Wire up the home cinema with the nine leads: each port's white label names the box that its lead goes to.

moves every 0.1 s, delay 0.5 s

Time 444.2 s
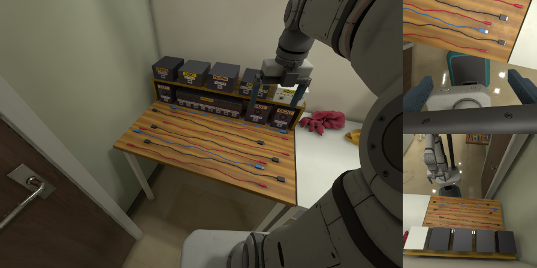C545 R553575355500600501600500496110e538516263 E502546

hold
R498499496500501500500
R496499490499504500500
R492497480498508500500
R488496471498511500500
R485495465497513501500
R484496463497513501500
R487497469497511501500
R490497477498508501500
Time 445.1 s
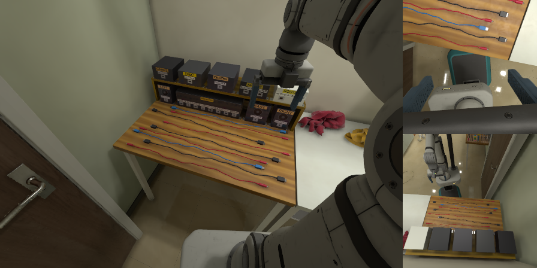C545 R551575352500600500600500492110e537516262 E502546

R494498488499505501500
R498500496499502500500
hold
hold
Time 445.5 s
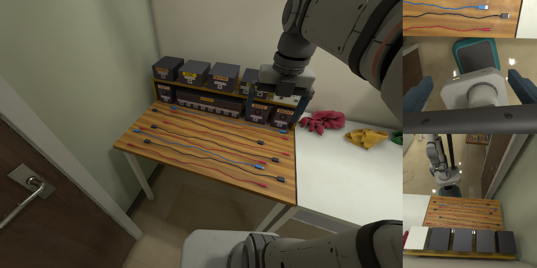C545 R545574338499600496596500474110e536517250 E502546

hold
B500500503
B500500511
B500500523
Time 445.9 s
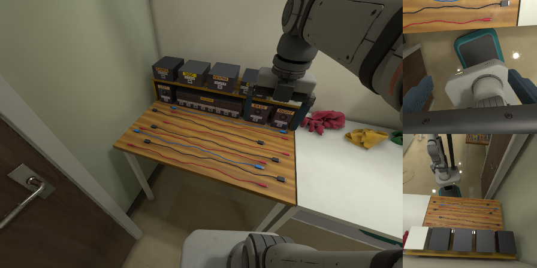C545 R543573333498600495595500468110e536518244 E502546

B500500538
B500500552
R499499500 B501500565
B501500577
R499500500 B500500588
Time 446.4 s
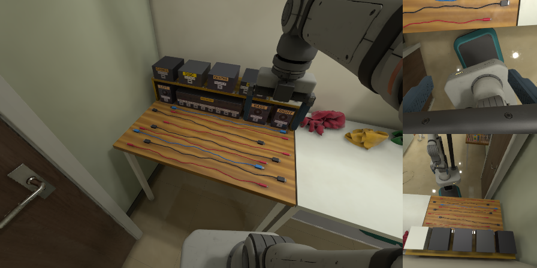C545 R543573333498600495595500468110e536518244 E502546

B500500598
B501500605
B501500611
R500500500 B499498614
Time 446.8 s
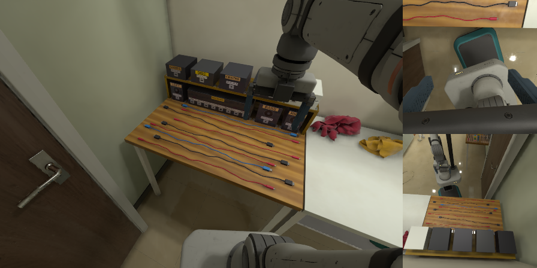C545 R543573333498600495595500468110e536518244 E502546

B502501617
B502500614
B499495606
B500498601
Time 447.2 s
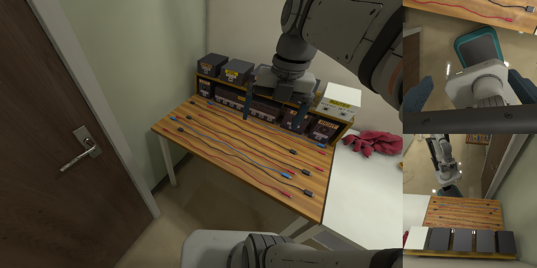C545 R543573333498600495595500468110e536518244 E502546

B501500593
B497496582
B499498572
R499500501 B501500561
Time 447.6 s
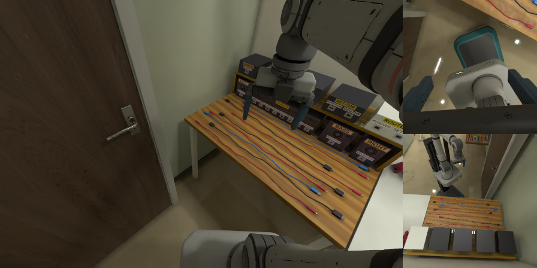C546 R543573333499600494595499468110e538518243 E502546

B501497547
B501497536
B501497525
R498501502 B503497516
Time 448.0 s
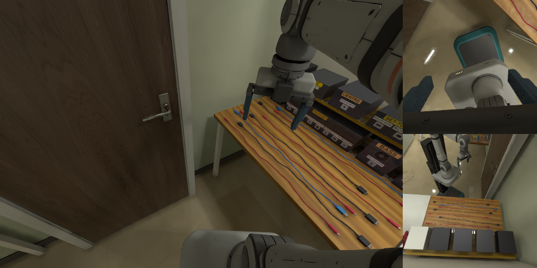C545 R543573333498600495595500468110e536518245 E502546

B509497509
B517497507
R499501503 B525497507
B533497508
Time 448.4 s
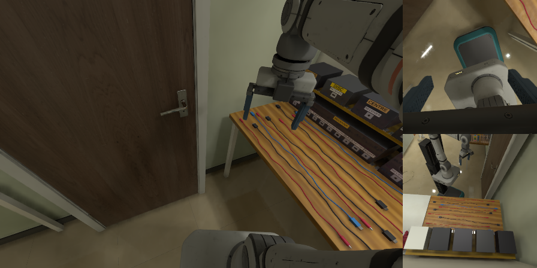C545 R543573333498600495595500468110e535518245 E502546

B539498510
B545499511
B549499511
B553500511
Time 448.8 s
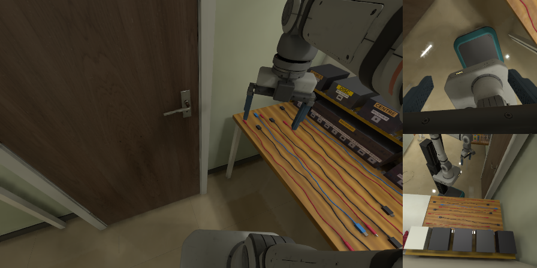C545 R543573333498600495595500468110e536518244 E502546

B555500511
B556500511
B556501511
B554501511
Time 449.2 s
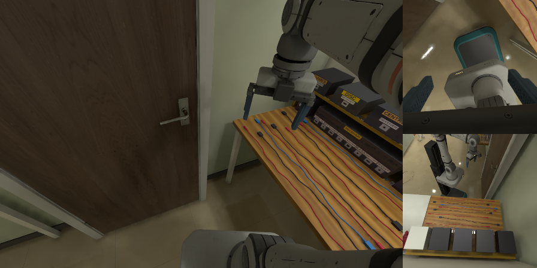C545 R543573333498600495595500468110e536518244 E502546

B551502511
B547502511
B543502511
B537503510
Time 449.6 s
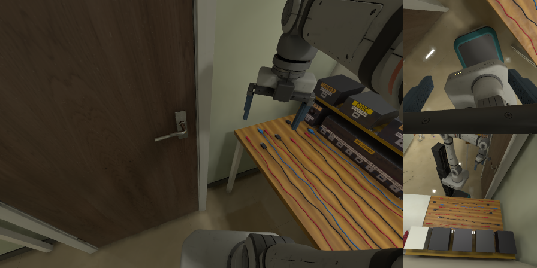C545 R543573333498600495595500468110e536518244 E502546

B530503509
B523503506
B516504503
hold
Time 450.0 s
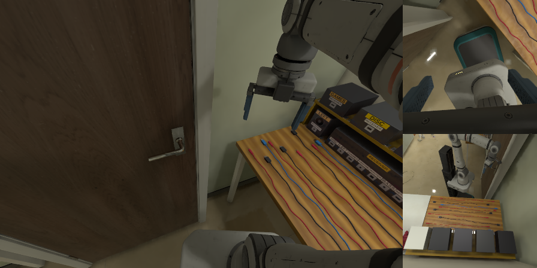C545 R543573333498600495595500468110e536518244 E502546

B502504496
B500504487
B500504473
B499504457
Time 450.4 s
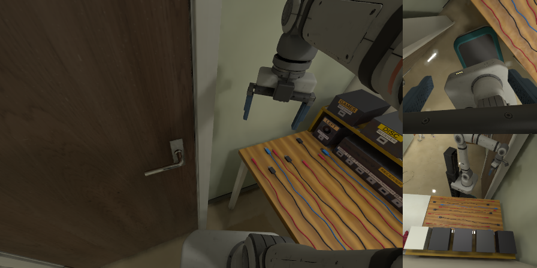C545 R543573333498600495595500468110e536518244 E502546

R501500499 B499504442
B499504430
R501500501500501500500 B499504419
B499504408
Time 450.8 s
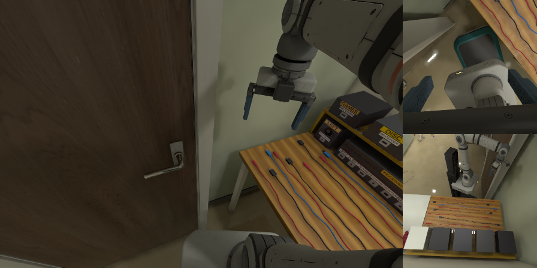C545 R543573333498600495595500468110e536518245 E502546

B500504401
R501500500 B500505394
B498506390
B499505387
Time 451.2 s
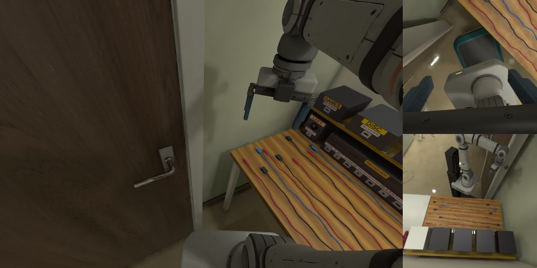C545 R543573333498600495595500468110e536518244 E502546

R501500500 B500504389
B498507392
B497507397
B500503409
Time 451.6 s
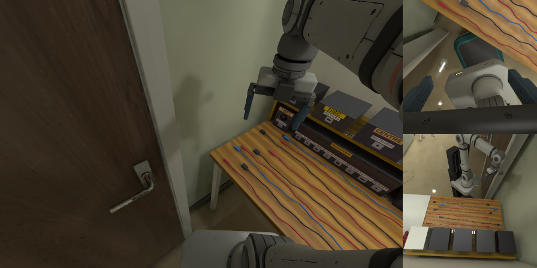C545 R543573333498600495594500467110e535518244 E502546

B500505416
B499506428
B502504440
R503502503 B501505450
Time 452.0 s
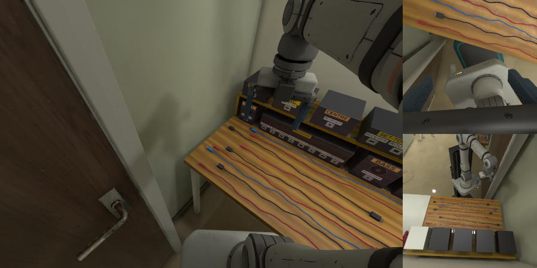C545 R544573333498600495594500467110e536518244 E502546

B501506462
B503505476
hold
R500500501500499500500
